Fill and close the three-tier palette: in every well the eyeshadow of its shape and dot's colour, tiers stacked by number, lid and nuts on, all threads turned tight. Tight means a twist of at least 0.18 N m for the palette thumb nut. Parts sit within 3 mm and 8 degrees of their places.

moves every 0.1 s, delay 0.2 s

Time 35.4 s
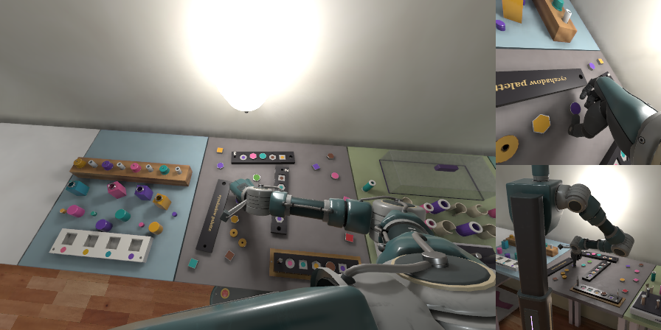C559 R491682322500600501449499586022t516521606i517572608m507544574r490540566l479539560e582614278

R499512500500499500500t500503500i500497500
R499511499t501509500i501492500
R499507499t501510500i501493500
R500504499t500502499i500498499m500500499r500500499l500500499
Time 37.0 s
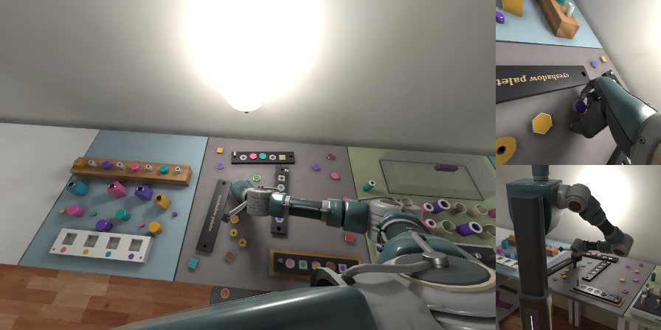C559 R492684323500600501448499586013t517527606i518567608m507544565r490540558l479540552e582614279

R501477538
R503488548500501500500m500501499r500502499l500501499
R502495552e490487524
R503498552
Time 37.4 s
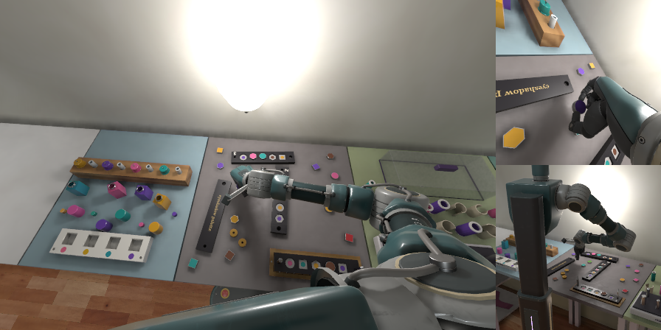C559 R492675337500600501449499586014t517527606i518567608m507545563r490541557l478541552e581609286

R503499553
R503501551
R503503550
R503507541501501500500
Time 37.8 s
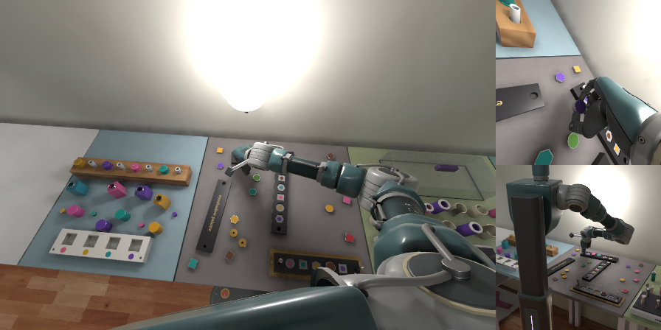C559 R494674358499600500449500586014t517527606i518567608m507545563r490542556l478542551e575605295

R502511526
R500512511
R500509503
hold
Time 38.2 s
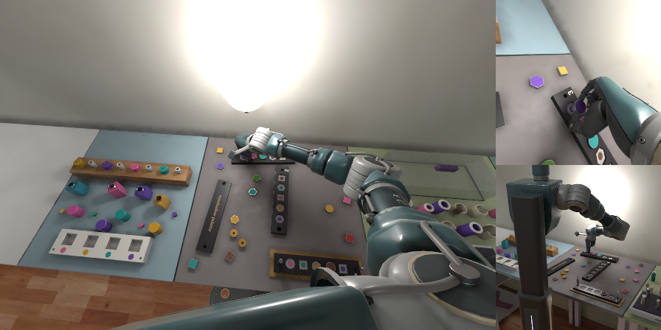C559 R495678370499600500450499586014t517527606i518567608m507545563r490542556l478542551e569604299

R500502498
hold
hold
R499499499
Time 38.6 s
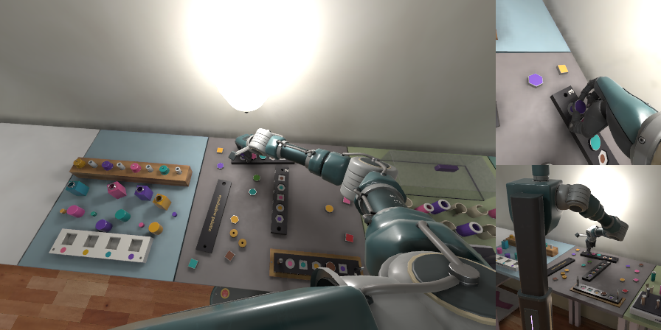C559 R495680371499600501450499586014t517527606i518567608m507545563r490542556l478542551e568605299

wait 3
R498501498
R498504497
R498506497
R499506499t500505498i500496498
R499505499t500502499i500498499
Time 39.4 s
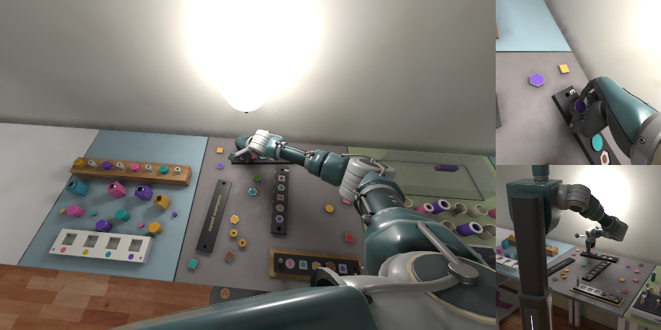C559 R495681370499600501450499586014t517527606i518567608m507545563r490542556l478542551e567605299

R499504499t500499500i500501500
Rt500498500i500501500
R499500499t500497500i500502500
Rt500497500i500502500
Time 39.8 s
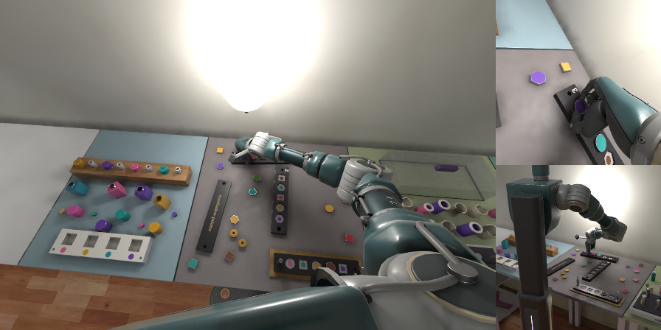C559 R494683371499600501450499586016t517526606i517568608m507545563r490542556l478542551e566606298

Rt499496500i499504500m500499502r500499502l500499501
Rm500498506l500499504
Rm500498507r500498506l500499503
Ri500501500m500499507r500499504l501499505
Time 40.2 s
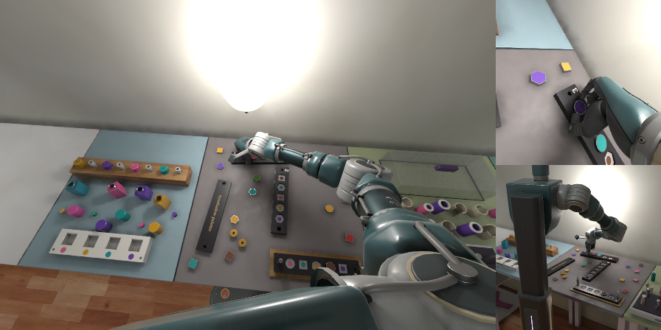C559 R494683371499600501450499586021t517522606i517571608m507544565r490542558l478541552e566606298

Rm500500506l500500503
Rr500500502l500500503
Rr500500502l500500502
Rr500500502
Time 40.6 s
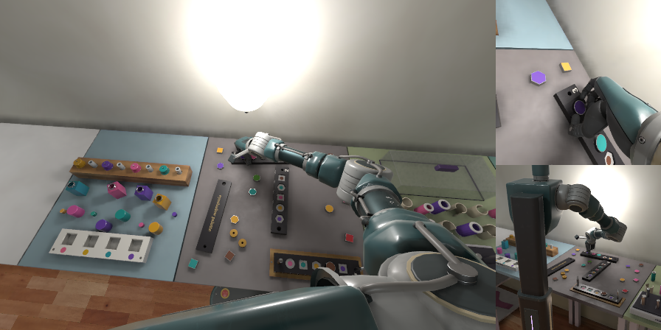C559 R494683371499600501450499586022t516521606i517572608m507543573r490540562l478540557e566606298

Rr500500502
Rr500500502l501500501
R500494499r500500502
R498489498500499499500m500500501l500499501e504493505
R488484494500498499500l500499501
R476483489500496500500
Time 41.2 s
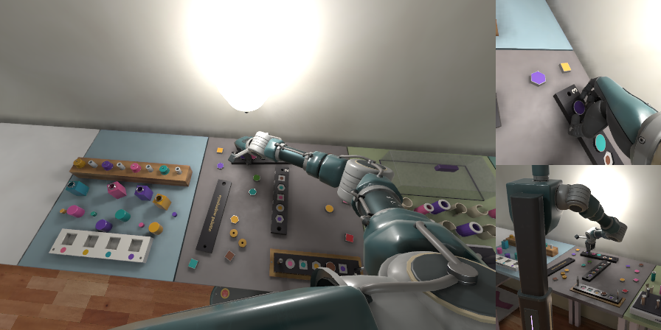C559 R494681371500600501449499586022t516521606i517572608m507543574r490540566l479540559e567605299

R464487485500495500500
R458493482500494500500
R457501481500494500500
R462507483500494500500
